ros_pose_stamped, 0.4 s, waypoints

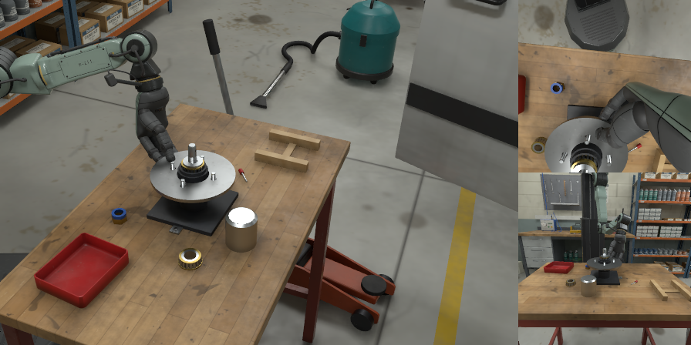R 565 -132 95, 48 -72 -50, -28 41 -87, 8, tips 20 41 149, 27 68 151, 5 69 150, -16 71 146. Base. Camera 681 -1312 898, 7 81 -58, 100 -6 4
pose: {position: {x: 0.5653, y: -0.1316, z: 0.0947}, orientation: {x: -0.252, y: 0.828, z: -0.479, w: 0.145}}
gripper: {position: 0.0082}
thumb: {thumb_x: 0.0196, thumb_y: 0.0409, thumb_z: 0.1486}
index: {index_x: 0.0275, index_y: 0.0680, index_z: 0.1510}
middle: {middle_x: 0.0050, middle_y: 0.0686, middle_z: 0.1502}
ring: {ring_x: -0.0165, ring_y: 0.0708, ring_z: 0.1456}
base: {forward: 0.0000, left: 0.0000, turn_left: 0.000}

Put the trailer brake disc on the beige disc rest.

pose: {position: {x: 0.5653, y: -0.1318, z: 0.0954}, orientation: {x: -0.250, y: 0.829, z: -0.478, w: 0.147}}
gripper: {position: 0.0000}
thumb: {thumb_x: 0.0264, thumb_y: 0.0891, thumb_z: 0.1217}
index: {index_x: 0.0261, index_y: 0.0374, index_z: 0.1351}
middle: {middle_x: 0.0061, middle_y: 0.0531, middle_z: 0.1419}
ring: {ring_x: -0.0154, ring_y: 0.0626, ring_z: 0.1425}
base: {forward: -0.0004, left: 0.0000, turn_left: 0.000}
